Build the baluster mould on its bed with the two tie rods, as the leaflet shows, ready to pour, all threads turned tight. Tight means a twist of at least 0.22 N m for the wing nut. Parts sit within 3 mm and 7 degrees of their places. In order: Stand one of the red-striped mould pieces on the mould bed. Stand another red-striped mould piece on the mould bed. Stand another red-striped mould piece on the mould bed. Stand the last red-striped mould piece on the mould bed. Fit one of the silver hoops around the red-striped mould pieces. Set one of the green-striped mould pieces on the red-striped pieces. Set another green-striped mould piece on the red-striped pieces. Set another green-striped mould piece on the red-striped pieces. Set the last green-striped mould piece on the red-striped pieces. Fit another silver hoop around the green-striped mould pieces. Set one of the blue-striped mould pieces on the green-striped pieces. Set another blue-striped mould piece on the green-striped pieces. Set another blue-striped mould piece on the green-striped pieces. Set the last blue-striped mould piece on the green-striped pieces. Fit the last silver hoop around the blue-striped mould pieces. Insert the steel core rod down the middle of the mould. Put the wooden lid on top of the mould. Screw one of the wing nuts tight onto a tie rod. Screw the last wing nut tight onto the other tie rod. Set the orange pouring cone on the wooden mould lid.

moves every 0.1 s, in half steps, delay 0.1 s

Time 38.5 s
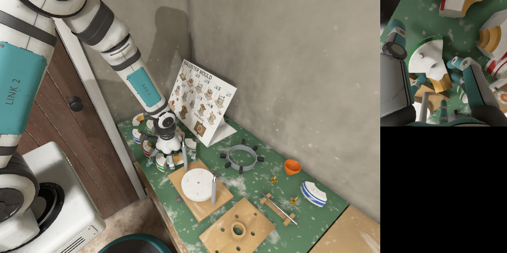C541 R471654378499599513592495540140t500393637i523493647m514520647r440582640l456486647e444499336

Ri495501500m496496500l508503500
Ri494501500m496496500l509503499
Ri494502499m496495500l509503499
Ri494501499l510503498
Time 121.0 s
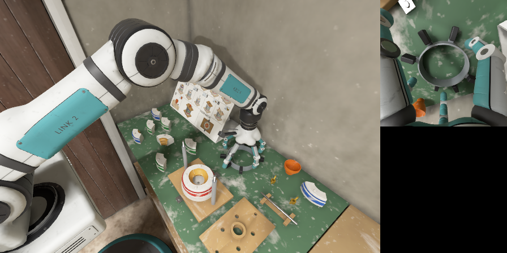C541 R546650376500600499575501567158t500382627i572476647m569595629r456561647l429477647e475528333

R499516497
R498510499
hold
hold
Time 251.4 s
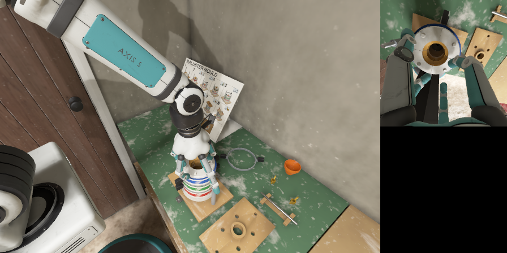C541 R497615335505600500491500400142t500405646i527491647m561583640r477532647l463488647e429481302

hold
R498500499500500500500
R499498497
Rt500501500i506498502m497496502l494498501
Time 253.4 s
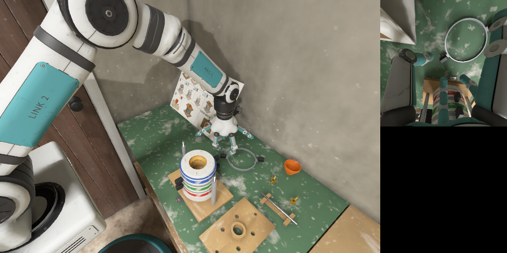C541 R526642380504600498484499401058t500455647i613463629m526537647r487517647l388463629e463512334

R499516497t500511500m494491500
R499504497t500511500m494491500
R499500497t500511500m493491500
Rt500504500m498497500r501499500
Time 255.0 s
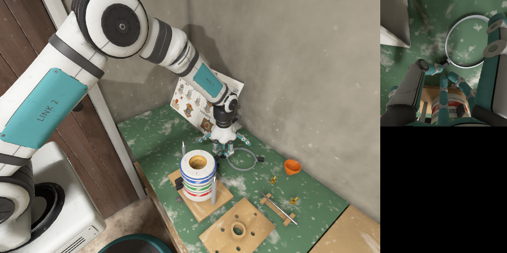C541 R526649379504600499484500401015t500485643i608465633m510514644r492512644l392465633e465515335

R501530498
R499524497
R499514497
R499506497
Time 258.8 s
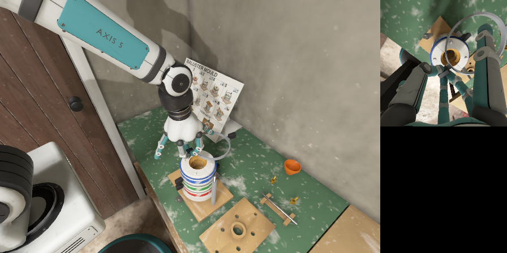C541 R490607341508600504544500410008t500488646i597469642m507510646r494510646l406470644e419479298

R470530466500486500500
R488518485
R496508495499498502500
hold
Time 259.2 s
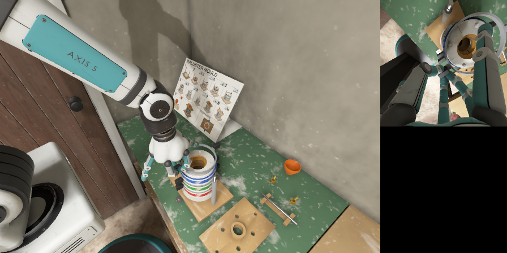C541 R482614333508600505555500417008t500488646i598468642m507510646r494510646l406470644e415478296

hold
Rm491482488r508482489
R501498498
hold
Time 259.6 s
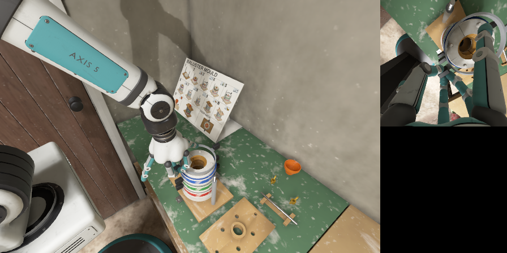C541 R482614333507600505556500417008t500488646i598468642m507510646r493510646l406470644e415478296

hold
R501506498501500498500
R501512498
R501514498501500498500
R501512498
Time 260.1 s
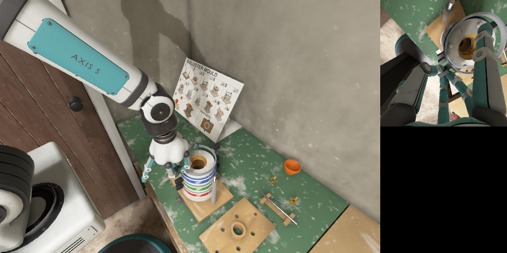C541 R482615333508600505556500417008t500487646i598468642m507509646r493509646l406470644e417478297

R499510497
R499508497t500522485m492482488
R499508497
R499508497
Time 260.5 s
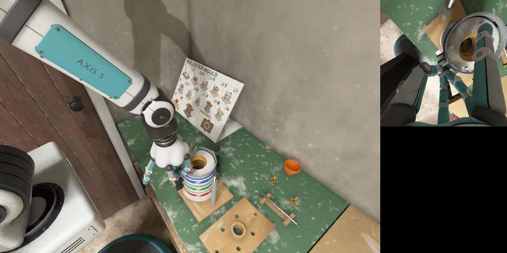C541 R482618333508600505556500417008t500487646i598468642m507509646r493509646l406470644e419479298

R498508499
R498508499
R500506500
R501502498
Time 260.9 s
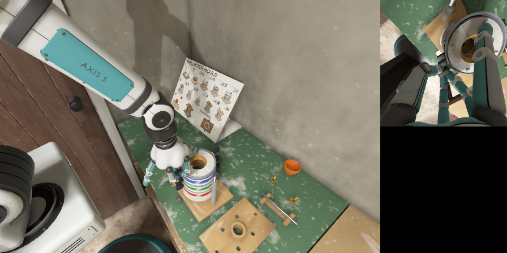C541 R482620333508600505556500417008t500487646i598468642m507509646r493509646l406470644e420479299

R501500498
Rm493482488r507482488
hold
hold
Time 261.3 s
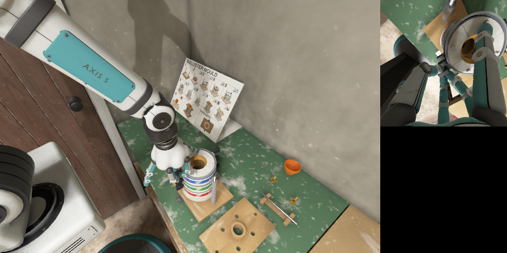C541 R482620333508600505556500417008t500487646i598468642m507509646r493509646l406470644e421479299

hold
Rt500512493m496490494r504491494
Rt500501500i501500500m500499500r500499500
Rt500499500m500501500r500501500
Rm501501500
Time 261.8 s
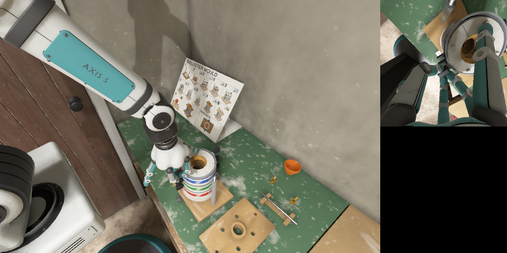C541 R482620333508600505556500417010t500486647i598468642m507510647r493510647l406470644e421479299

Rt500500499r499500499
Rt500499499i499500501m501500499r499500499
Rt500496499i500500501m503504499r496504499l499500499
Rt500492500i507497495m506507500r494507500l490497493
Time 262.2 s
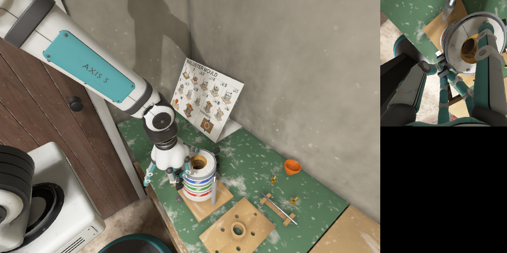C541 R482620333508600505556500417013t500484646i598468641m508511646r492511646l406470644e421479299

Rt500494500i510496492m504506500l488496492
Rt500498501i508497494m502503501r498503501l487496491
Rl489496492
Rt500501500i504499497l493498494
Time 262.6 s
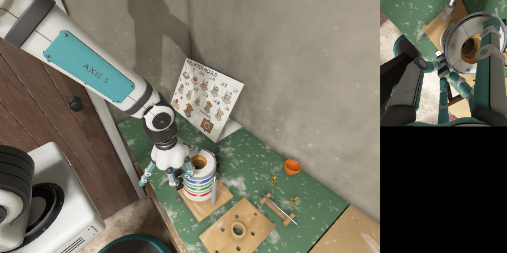C541 R482620333508600505556500417027t500478647i605465636m512517647r487517646l394466635e421479299

Ri504499496l496498496
Ri504499496l497499497
hold
R499494497i506498495
R501484498500498500500l497499497
R508468498502488501500
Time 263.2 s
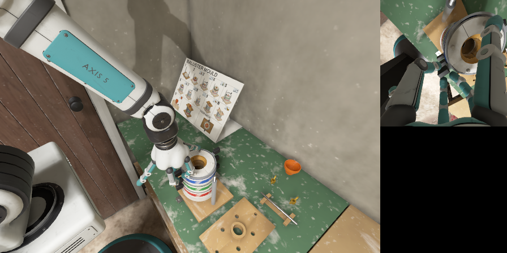C541 R482620333508600505556500417026t500479646i607465634m512517647r488517647l390464631e420479299

R522450500504472505500
R536450500506454509500i503499497
R550470500508440510500
R557488501507432512500
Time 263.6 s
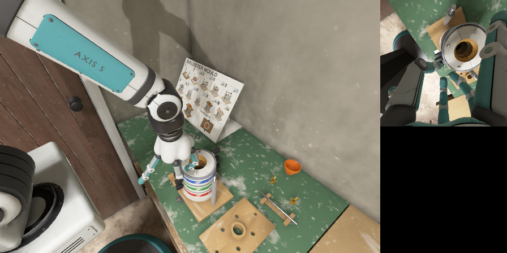C541 R486611333504600509571504430026t500479646i611464631m512517647r488517647l389464631e418479296

R561496502504426512500
R563498503503422514500
R562500505502422516500
R562500505499422516500
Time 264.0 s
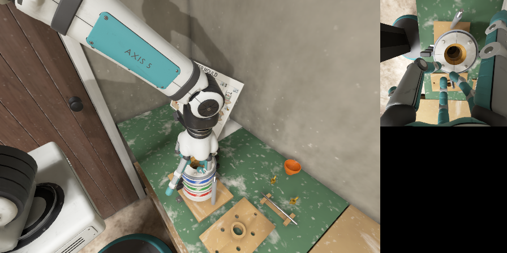C541 R499610334488599511596514476026t500479646i611464631m512517647r488517647l389464631e433482301

R560500504496422514500
R559500505494422513500
R559500505494422513500
R559500505492422512500
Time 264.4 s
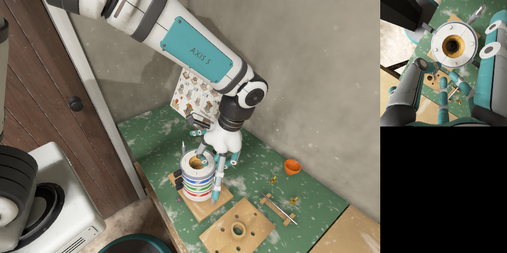C541 R511610335474597497592525531026t500479646i611464630m512517647r488517647l389464631e450490307

R557498504489422509500
R556498506488424507500
R555500507487424506500
R554502505485422505500
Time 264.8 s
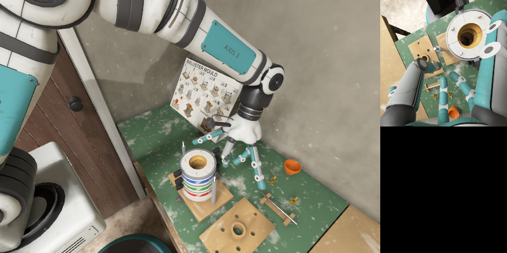C541 R524610336475593475558535573026t500479646i611464630m512517647r488517647l389464631e460499315

R554508505484422502500
R554522505486422500500
R554552505487422498500
R553578504486422496500
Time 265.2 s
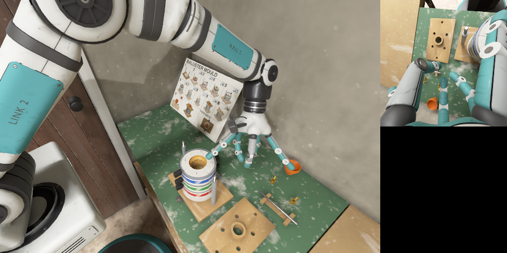C541 R537612336493589455509546589026t500479646i611464630m512517647r488517647l389464631e464505322

R552598501486424493500
R548602503489430491500
R538598501493442493500
R524580499496460495500
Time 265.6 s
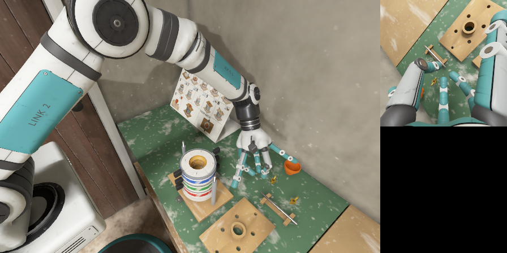C541 R550631337522584450464555575026t500479646i611464630m512517647r488517647l389464631e468513328

R511552498499480494500
R501526498
R497508498501498498500
hold
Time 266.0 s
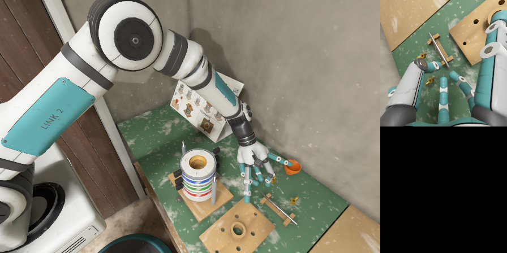C541 R554643337534582453452558566026t500479646i611464630m512517647r488517647l389464631e471519330

hold
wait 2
Rt500492500i504499496l496499496
Ri497501503l503501503
Rt500494500l511504509
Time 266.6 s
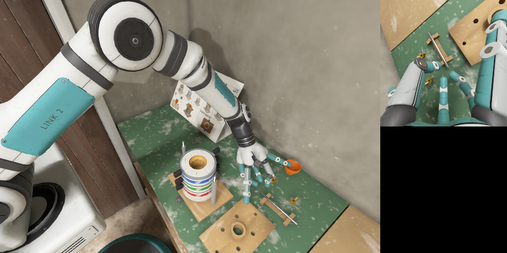C541 R553643337534582453452558566027t500477646i612464630m512517647r488517647l389464631e471519330

hold
Ri498501502l509503507
Rl502501502
hold
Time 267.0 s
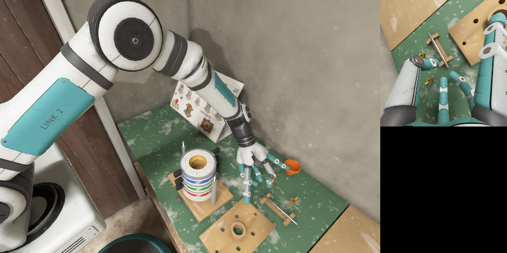C541 R553643337534582453452558566031t500471646i609465633m512517647r488517647l401468641e471519330

Rl500500499
hold
Rl498499499
Rl495498497
Rl495498497
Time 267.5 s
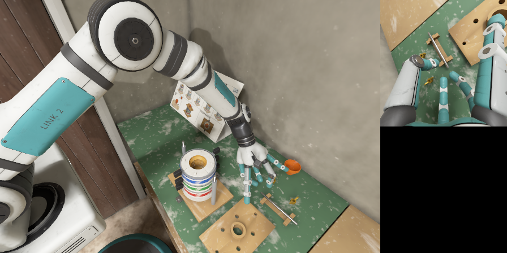C541 R553643337534582453452558566031t500471646i608465634m512517647r488517647l405469643e471519330

R499500497l498499499
R505504489
R513510480
R515524474l502501501
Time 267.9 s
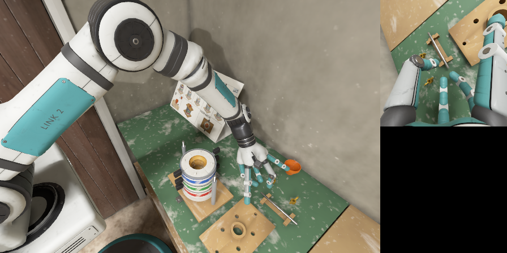C541 R554644337534582453452558566031t500471646i608465634m512517647r488517647l402468641e472519330

R514538476l503501501
R508544484l503501502
R502542494l505502503
R498528499l505502503
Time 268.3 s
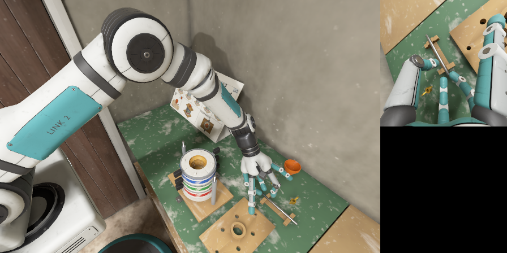C541 R557651332534582453452558566031t500471646i608465634m512517647r488517647l405469642e476524329

R498516499l502501501
R498506499l501500500
Rl501500500
Rl502501501
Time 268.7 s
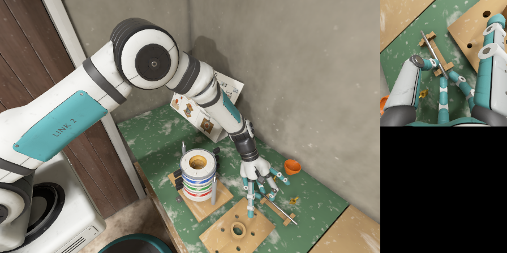C541 R557656332534582453452558566030t500471646i608465634m512516647r488516646l408470645e477527330

Rm499501500l503501501
Rm496496500r504496500l503501501
Rl503501501
Rl503501501
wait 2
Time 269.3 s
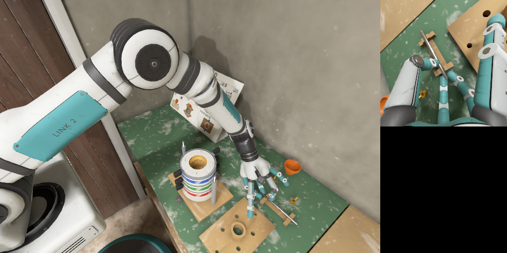C541 R557656332534582453452558566024t500471646i608465634m509513647r491513647l414472647e477527330

Rm498498500r502498500
hold
Rm497497499r503498499
Rm497498499
Rm497498499r502498499
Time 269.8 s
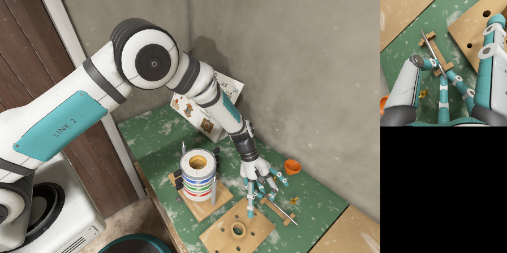C541 R557656332534582453452558566021t500471646i608465634m507511647r493511647l414472647e477527330

Rm498498500r502498500
hold
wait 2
R498494499i502499499
R499488497
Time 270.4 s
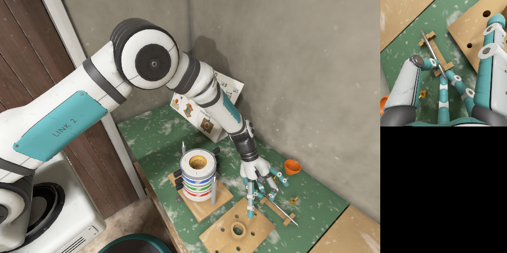C541 R557656332534582453452558566019t500471646i608465634m507509647r493510647l414472647e477527330

R499482497
R499482497
R499486497
hold
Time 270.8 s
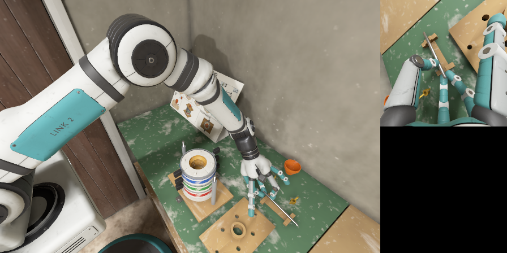C541 R557653332534582453452558566019t500471646i609465633m507509647r493510647l414472647e476525329

hold
hold
Rt500503501
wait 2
Rt500503500
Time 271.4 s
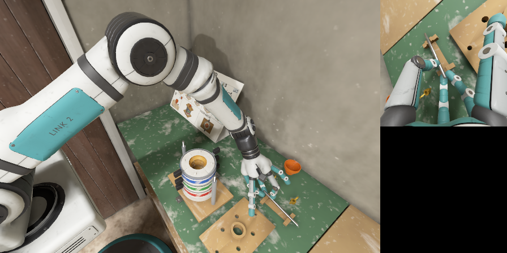C541 R557652332534582453452558566017t500473647i609465633m507509647r493510647l414472647e476525329

hold
Rt500503500
Rt500503500
Rt500503500
Rt500503500
Rt500503500
Rt500503500
Rt500503500
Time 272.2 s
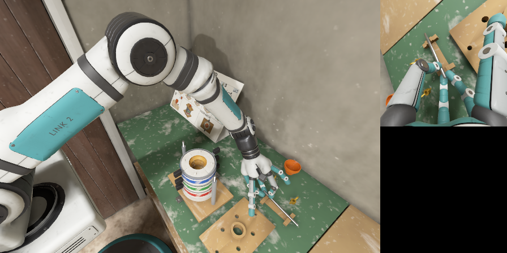C541 R557652332534582453452558566012t500481648i609465633m506509647r494510647l414472647e476525329

Rt500504500
R499494497
R501488496t500504499
R501482496t500504500
R501482496
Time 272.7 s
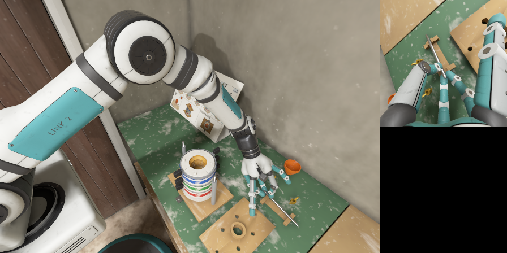C541 R557651332534582453452558566011t500483648i609465633m506510648r494510647l414472647e476524329

R503482495t500504499
R504480493
R505476492
R506474487
